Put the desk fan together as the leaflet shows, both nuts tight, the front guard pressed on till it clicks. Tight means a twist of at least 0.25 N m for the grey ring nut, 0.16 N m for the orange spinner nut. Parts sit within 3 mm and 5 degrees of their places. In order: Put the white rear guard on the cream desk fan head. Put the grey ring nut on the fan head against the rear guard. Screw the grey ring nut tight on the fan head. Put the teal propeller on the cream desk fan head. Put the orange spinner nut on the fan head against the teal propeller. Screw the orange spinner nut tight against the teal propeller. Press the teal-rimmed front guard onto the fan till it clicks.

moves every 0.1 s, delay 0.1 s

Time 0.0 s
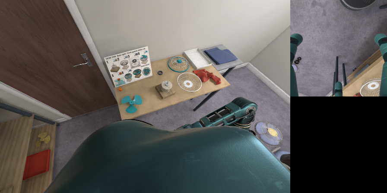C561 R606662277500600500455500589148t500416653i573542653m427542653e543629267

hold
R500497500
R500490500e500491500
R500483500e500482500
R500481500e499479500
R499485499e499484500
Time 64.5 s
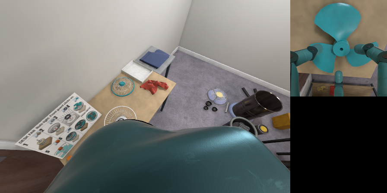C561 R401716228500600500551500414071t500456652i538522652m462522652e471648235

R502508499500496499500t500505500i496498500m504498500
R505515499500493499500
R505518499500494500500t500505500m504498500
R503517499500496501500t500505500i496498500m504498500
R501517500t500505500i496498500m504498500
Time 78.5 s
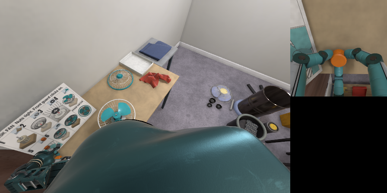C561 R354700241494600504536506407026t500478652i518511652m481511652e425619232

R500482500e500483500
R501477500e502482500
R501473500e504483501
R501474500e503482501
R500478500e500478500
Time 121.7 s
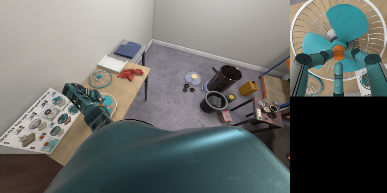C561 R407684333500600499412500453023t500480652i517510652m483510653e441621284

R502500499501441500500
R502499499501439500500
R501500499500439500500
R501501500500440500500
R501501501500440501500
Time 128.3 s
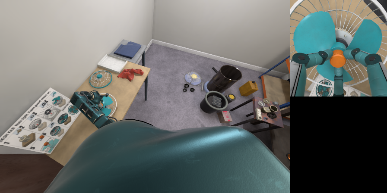C561 R407690333500600500472500404025t500478651i517510651m481511652e453635274

R500500501500507500500m530482480
R500500501500507500500m529481480
R500500501500508500500m529481480
R501500501500508500500m529481480
R501500501500508500500m529481480
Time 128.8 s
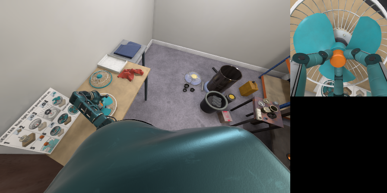C561 R407690333500600500462500407025t500479651i517510652m481511652e451634275

R501500500500506500500m529481479
R501500500500505500500m529481479
R501500500500504500500m529481479
R500500500500499500500m529481480
Rm529481480
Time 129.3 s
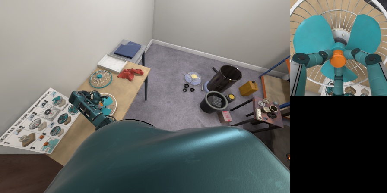C561 R407690333500600500457500410025t500479651i517510651m481511652e451633275

Rm529481480
Rm529481479
Rm529481479
Rt500516493i481489489m520487488
R500499500t500504499i495497498m505497498
Rt500499500i501500500m499500500
R500499500t500499500
R500495500t500498500i501501500m499501500
R500485500t500498500i501501500m499501500
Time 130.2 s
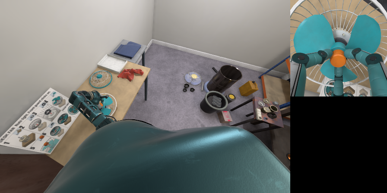C561 R407690332500600500458500409029t500477652i519511652m479512652e451634275

R500477501500499500500t500493500i508504500m494503500
R501480503500496500500t500487500i513508500m489506500
R501486505500492500500t500483500i517510500m485508500
R500493508500486500500t500488500i512507500
R500497509500483500500i507504500
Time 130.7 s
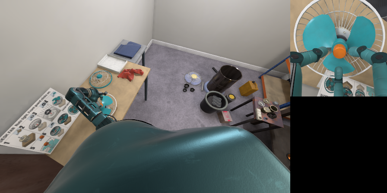C561 R407681334500600501464501407053t500464652i530517652m470517653e451634276

R500499509500485500500
R500500507500489500500
R500500503500494500500
hold
hold
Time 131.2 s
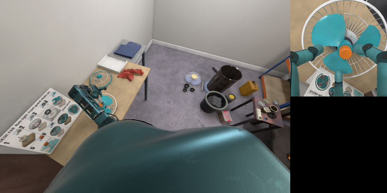C561 R407680338500600500485500401068t500458652i537521652m463521652e453634276

hold
B500500497
B500500490
B500500481
B500500472
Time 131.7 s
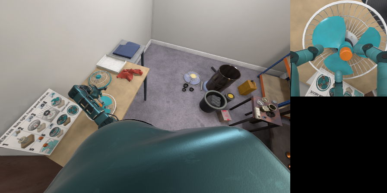C561 R407680337500600501486501401068t500458652i537521652m463521652e453634276

R501500501 B500500463
R502500501 B500500454
B500500447
R501500501 B500500441
B500500435
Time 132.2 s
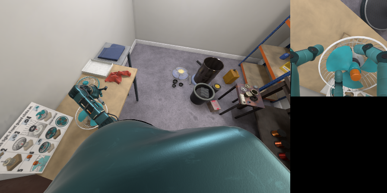C561 R407680338500600500486500401068t500458652i537521652m463521652e452634275

B500500429
B500500425
B500500422
B499500419
R501500500 B499500418
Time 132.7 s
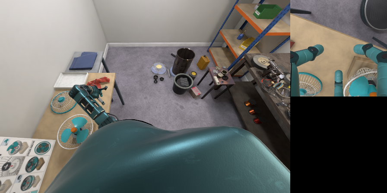C561 R407680338500600500486500401068t500458652i537521652m463521652e452634275

B500500417
B500500417
B500500419
B500500422
B500500426
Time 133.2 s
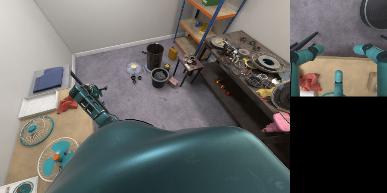C561 R407680338500600500486500401068t500458652i537521652m463521652e452634275

B500500430
B500500436
B499500442
R499500499 B499500449
B500500457
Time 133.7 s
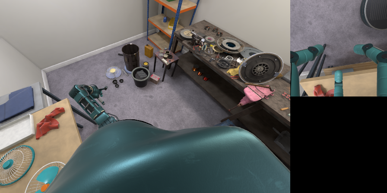C561 R407680338500600500486500401068t500458652i537521652m463521652e452634275

B500500465
R499500500 B500500474
B500500482
R499499499 B500500492
R499500499 B502500500
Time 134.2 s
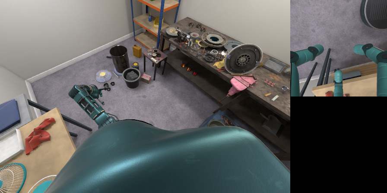C561 R407680338500600500486500401068t500458652i537521652m463521652e453634276

B505500509
B510500518
B516500526
R498501501 B521500533
B526501541
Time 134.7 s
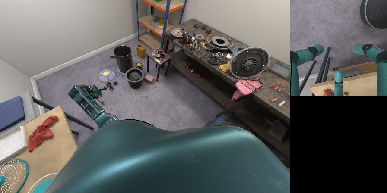C561 R407680338500600501486501401068t500458652i537521652m463521652e453634277

B530501548
B534502554
R499500500 B538502560
B542502565
B545503569
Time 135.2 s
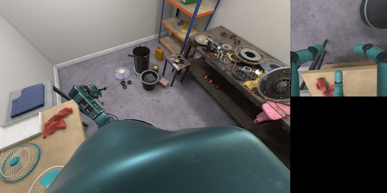C561 R406680337500600501486501401068t500458652i537521652m463521652e454634276

B547503575
B550504578
R499500499500499500500 B552504581
B554504582
B555505583
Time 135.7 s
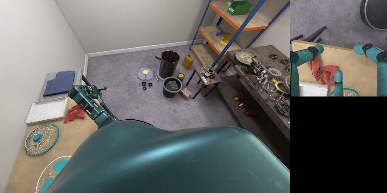C561 R406680337500600500487500401068t500458652i537521652m463521652e455634275

B555505585
B555505584
R499500499 B554505582
B553505580
B552504577
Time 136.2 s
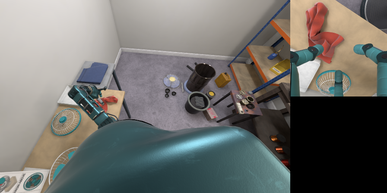C561 R406680337500600500487500401068t500458652i537521652m463521652e452634276

B551504574
B548504573
B545504569
B542503563
B538503556
